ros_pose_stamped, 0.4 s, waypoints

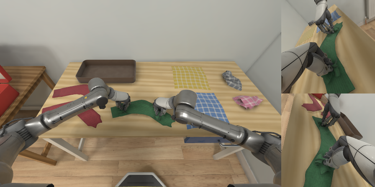R 499 -106 841, 0 0 -100, 61 79 0, 0, tips 16 39 136, 25 55 136, 6 56 135, -11 52 131. L 534 101 842, 1 1 -100, -29 96 1, 0, tips 17 -39 135, 25 -53 135, 7 -54 136, -11 -52 132. Base. Head 0 50. Camera 132 0 1467, 64 0 -77, 0 -100 0
right_pose: {position: {x: 0.4985, y: -0.1062, z: 0.8409}, orientation: {x: -0.322, y: -0.947, z: -0.001, w: 0.000}}
right_gripper: {position: 0.0001}
right_thumb: {thumb_x: 0.0165, thumb_y: 0.0389, thumb_z: 0.1356}
right_index: {index_x: 0.0246, index_y: 0.0548, index_z: 0.1358}
right_middle: {middle_x: 0.0062, middle_y: 0.0556, middle_z: 0.1354}
right_ring: {ring_x: -0.0110, ring_y: 0.0520, ring_z: 0.1312}
left_pose: {position: {x: 0.5342, y: 0.1009, z: 0.8421}, orientation: {x: -0.145, y: 0.989, z: 0.004, w: 0.004}}
left_gripper: {position: 0.0000}
left_thumb: {thumb_x: 0.0165, thumb_y: -0.0387, thumb_z: 0.1348}
left_index: {index_x: 0.0251, index_y: -0.0530, index_z: 0.1354}
left_middle: {middle_x: 0.0074, middle_y: -0.0540, middle_z: 0.1363}
left_ring: {ring_x: -0.0110, ring_y: -0.0517, ring_z: 0.1316}
base: {forward: 0.0000, left: 0.0000, turn_left: 0.000}
head: {pan: 0.002, tilt: 0.874}

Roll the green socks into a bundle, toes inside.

right_pose: {position: {x: 0.4952, y: -0.1112, z: 0.8402}, orientation: {x: -0.322, y: -0.947, z: -0.001, w: 0.000}}
right_gripper: {position: 0.0507}
right_thumb: {thumb_x: 0.0127, thumb_y: 0.0154, thumb_z: 0.1337}
right_index: {index_x: 0.0247, index_y: 0.0876, index_z: 0.1347}
right_middle: {middle_x: 0.0063, middle_y: 0.0822, middle_z: 0.1353}
right_ring: {ring_x: -0.0108, ring_y: 0.0816, ring_z: 0.1314}
left_pose: {position: {x: 0.5321, y: 0.1069, z: 0.8416}, orientation: {x: -0.145, y: 0.989, z: 0.004, w: 0.004}}
left_gripper: {position: 0.0526}
left_thumb: {thumb_x: 0.0128, thumb_y: -0.0146, thumb_z: 0.1336}
left_index: {index_x: 0.0244, index_y: -0.0857, index_z: 0.1350}
left_middle: {middle_x: 0.0064, middle_y: -0.0856, middle_z: 0.1353}
left_ring: {ring_x: -0.0117, ring_y: -0.0847, ring_z: 0.1317}
base: {forward: -0.0001, left: 0.0000, turn_left: -0.001}
